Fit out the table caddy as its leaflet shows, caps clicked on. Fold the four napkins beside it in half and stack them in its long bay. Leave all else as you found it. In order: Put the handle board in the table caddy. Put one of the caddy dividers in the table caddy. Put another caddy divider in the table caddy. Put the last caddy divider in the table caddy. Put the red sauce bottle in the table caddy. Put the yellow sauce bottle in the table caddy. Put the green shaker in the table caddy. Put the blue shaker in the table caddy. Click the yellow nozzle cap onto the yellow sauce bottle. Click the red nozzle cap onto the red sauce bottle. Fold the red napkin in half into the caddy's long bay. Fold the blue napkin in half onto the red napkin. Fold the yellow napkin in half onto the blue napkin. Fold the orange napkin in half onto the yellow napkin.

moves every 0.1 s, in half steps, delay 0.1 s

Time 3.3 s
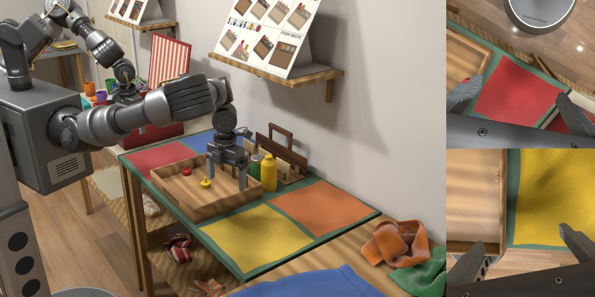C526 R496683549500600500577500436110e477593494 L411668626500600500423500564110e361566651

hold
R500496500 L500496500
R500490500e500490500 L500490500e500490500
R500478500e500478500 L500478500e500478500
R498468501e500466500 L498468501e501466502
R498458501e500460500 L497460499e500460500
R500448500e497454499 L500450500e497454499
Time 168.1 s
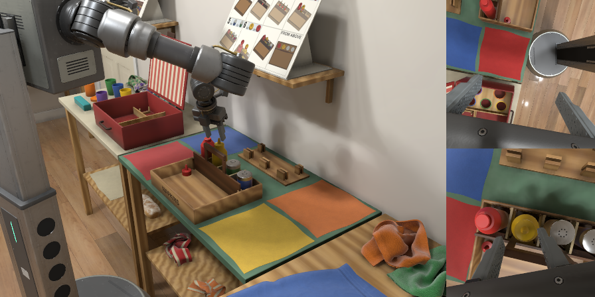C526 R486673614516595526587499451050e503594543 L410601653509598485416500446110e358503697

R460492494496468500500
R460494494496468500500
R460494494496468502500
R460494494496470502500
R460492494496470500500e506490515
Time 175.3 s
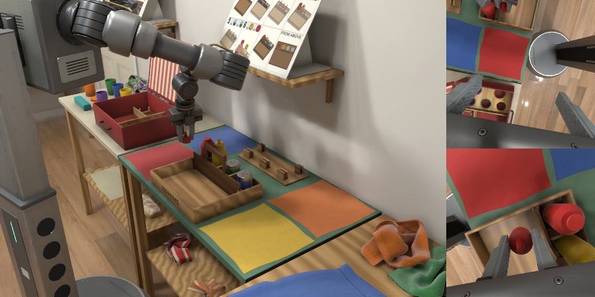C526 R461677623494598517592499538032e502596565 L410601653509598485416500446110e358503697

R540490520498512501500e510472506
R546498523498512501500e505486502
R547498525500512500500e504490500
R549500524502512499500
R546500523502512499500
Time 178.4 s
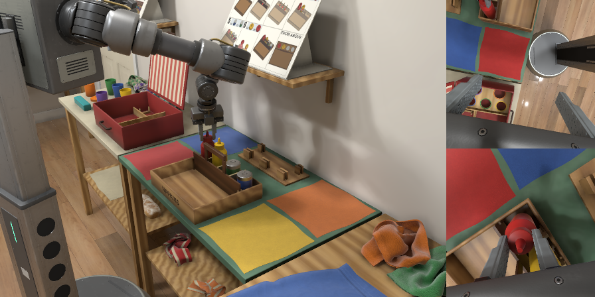C526 R479683632496598518597500522035e502595566 L410601653509598485416500446110e358503697

R499518498
R499520498
R499522498
R499522498
R499522498
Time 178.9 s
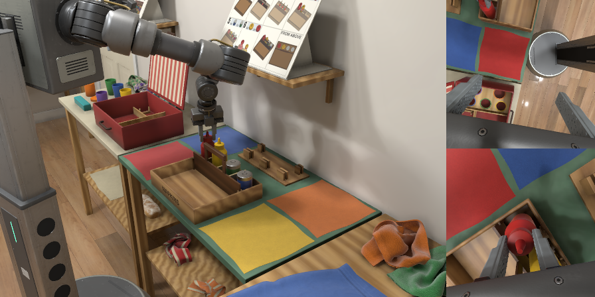C526 R479684632496598518597499523035e501595566 L409601653509598485416500446110e358504697

R499522498
R499522498
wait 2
R499522498
R499524498
R499526498
R499528498
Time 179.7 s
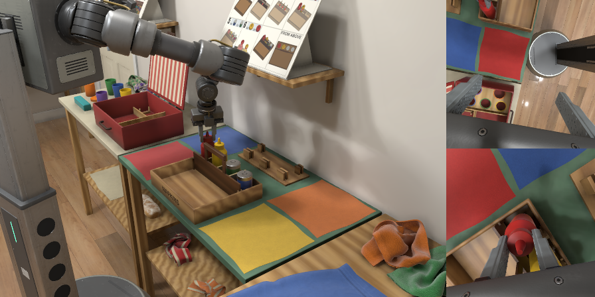C526 R479684632496598518597500522035e501595566 L409601652509598486416500446110e358504697

R504502503500500500500
R502502499
hold
R500504500
hold
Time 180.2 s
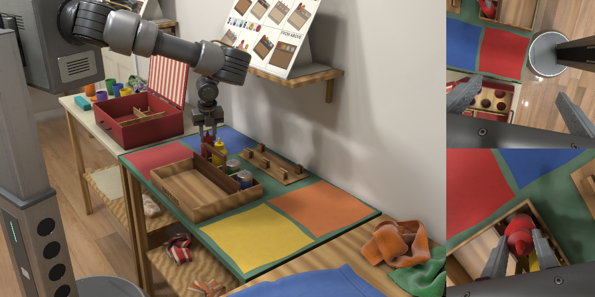C526 R479684632496598518597500522035e502595565 L410601653509598485416500446110e358504697

hold
R499502498497502499510
R499502498496502500509
hold
hold
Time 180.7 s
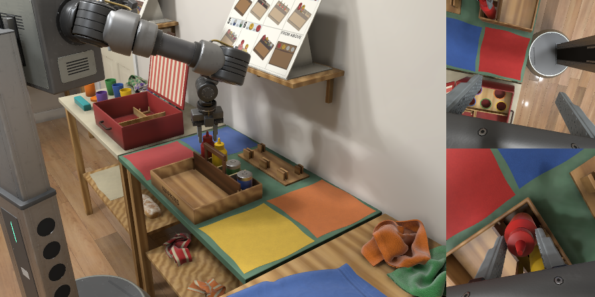C526 R479685632496599516598500522045e501596566 L410601653509598485416500446110e358503697

hold
hold
hold
hold
hold
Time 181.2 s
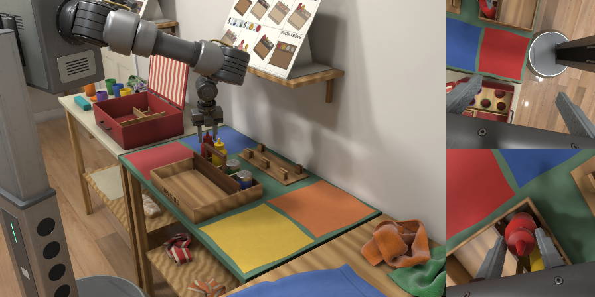C526 R479684632496599516598500522044e501595566 L410601653509598485416500446110e358503697

hold
hold
R500488500
R500478500
R499472503
R497476504
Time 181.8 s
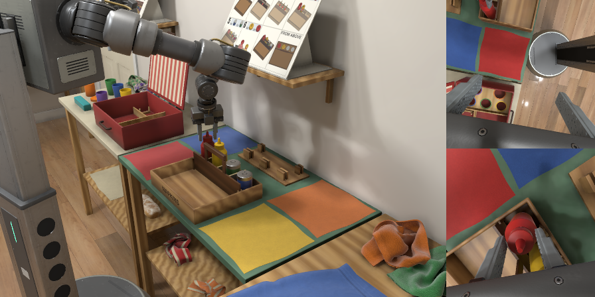C526 R479681632497599516598500522044e502594567 L410601653509598485416500446110e358503697

R498484505
R498494505
hold
R499500503
R498500501500500500474
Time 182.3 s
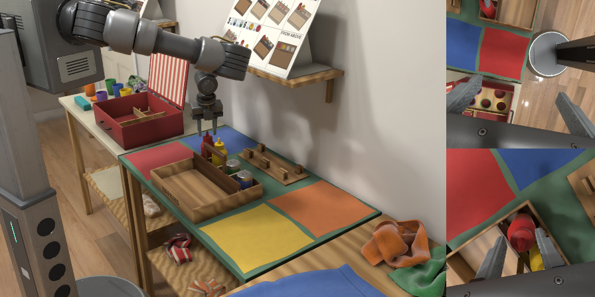C526 R479679633497599516598500522044e502593568 L410601653509598485416500446110e358503697

hold
hold
R500500500
hold
hold
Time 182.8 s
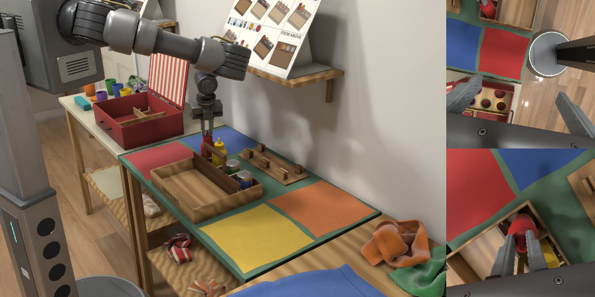C526 R479679633497599516598500522018e502593568 L410601653509598485416500446110e358503697

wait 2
R500502500
R500506500
R500510500
R500510500
R499512498
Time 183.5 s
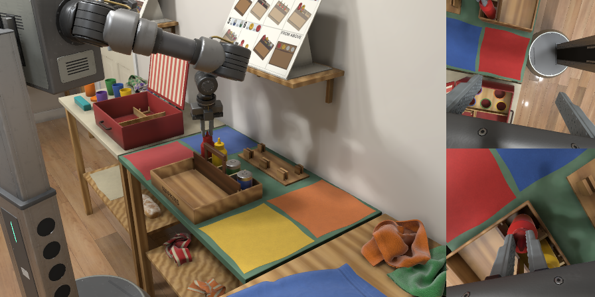C526 R479679633497599516598500521017e502593568 L410601653509598485416500446110e358503697

R501516497
R502518499
R501520497
R501524497
R501526497
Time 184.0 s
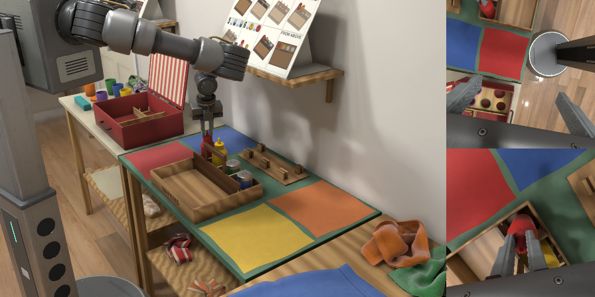C526 R479680633497599517598499521017e502593568 L409601653509598485416500446110e358504697

R501528497
R501530497
R501532497
R501536497
R501538497
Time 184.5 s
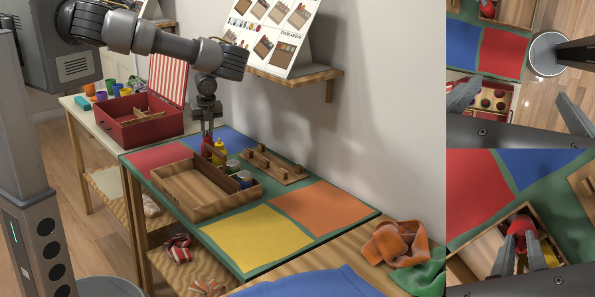C526 R479680633497599517598499521017e502594568 L409601652510598486416500446110e358504697

R505504502
hold
hold
hold
hold
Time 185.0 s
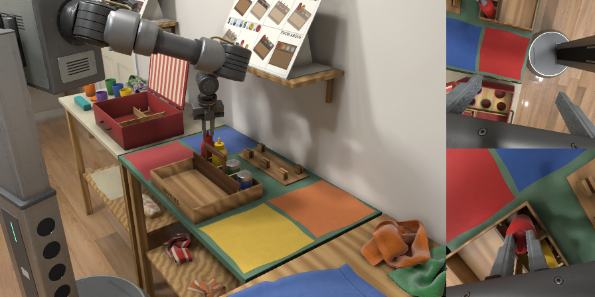C526 R479679633496599516598500522018e502593568 L410601653509598485416500446110e358504697

hold
R501506502502500499500
R501504502
R500502500502500499500
R499500498502500499495
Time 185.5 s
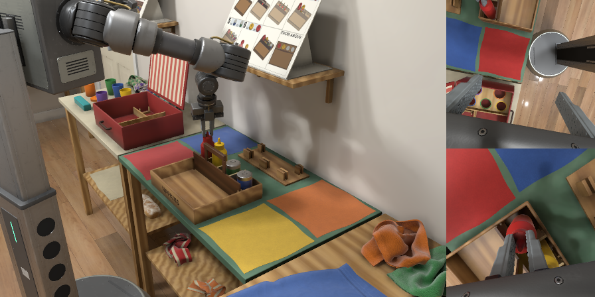C526 R479679633497599517598500522018e502593567 L410601653509598485416500446110e358503697

hold
hold
R500502500502500499496
hold
R502502499500500500496
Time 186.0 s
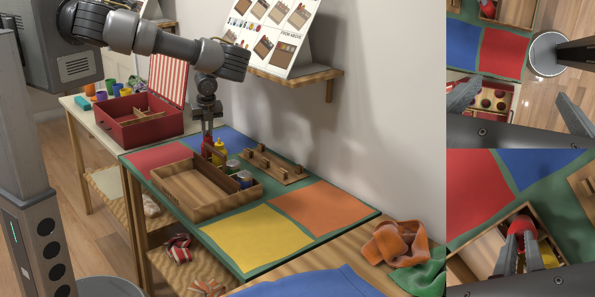C526 R479679633497598518598499522013e502594567 L410601653509598485416500446110e358503697

hold
hold
R501498502
R501496502
R501492502
R500490500
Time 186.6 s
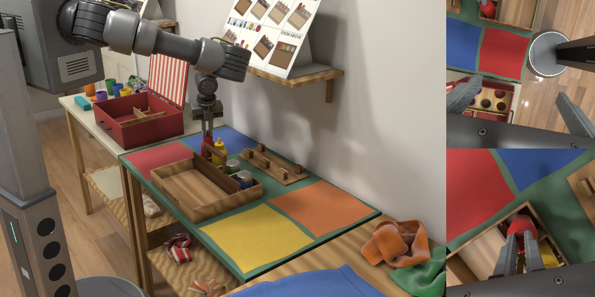C526 R479679633497598517598499522013e502593567 L410601653509598485416500446110e358504697

hold
hold
hold
hold
R500500500
R500502500
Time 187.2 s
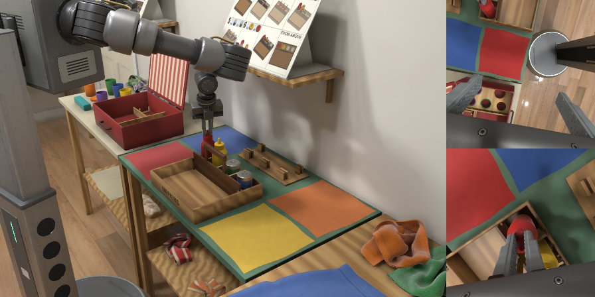C526 R479678633497598517598499522013e502593567 L410601653509598485416500446110e358503697

R500504500
hold
hold
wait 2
R497500499500500500513
hold
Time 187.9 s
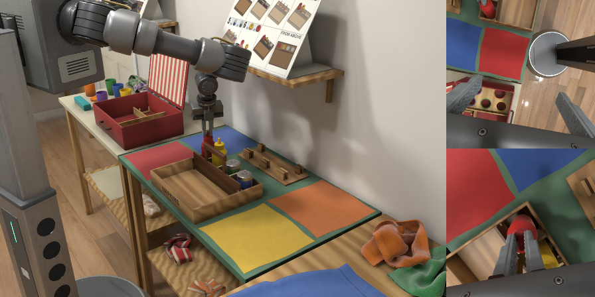C526 R479679633497598518598499522016e502593567 L410601653509598485416500446110e358503697

hold
hold
hold
R502500499
hold
hold
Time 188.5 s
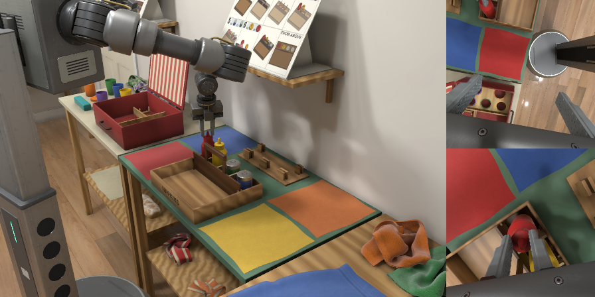C526 R479679633497598517598499522026e502593567 L410601653509598485416500446110e358504697

hold
R498494501 L499510503
R498488501500500500503 L501520506500500500495
R498482505 L504534512501500502500
R498480513500500500505 L505544518503500501490
R493482524 L507554521503500501500
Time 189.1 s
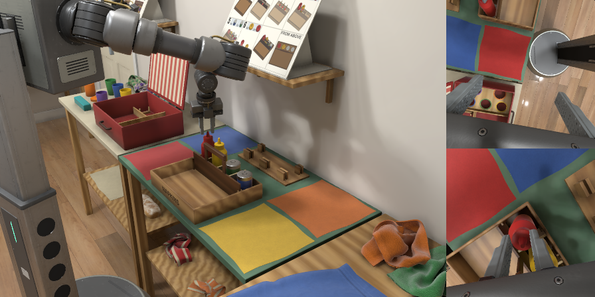C526 R479676634497598518598499522031e502592568 L411607655509599486416500446100e361508699

R487484532 L505562522503500501495
R483486532500498500500 L506566524
R479490529500496500505 L506568524503500501495e526544511
R472498519500492500500 L506566524504500503500e528542506
R464502510501488502504 L506566524504500503495e526546507
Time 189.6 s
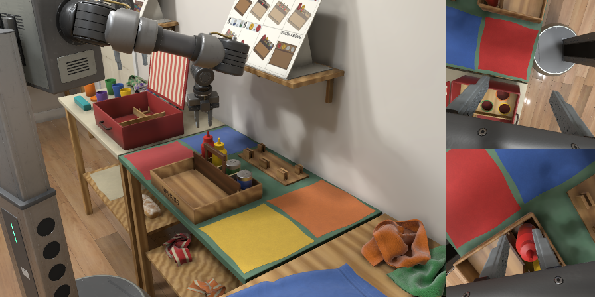C526 R474673642496598518597499525036e501591576 L412624661507599488415500447090e368519702

R462506502501486502500 L508566523e523548508
R461506503503484501503 L508566523503500501495e521550509
R461508503502484499500 L506566524
R461508503500484500504 L504566525503500501495
R461506503501484502500 L504566525503498501500
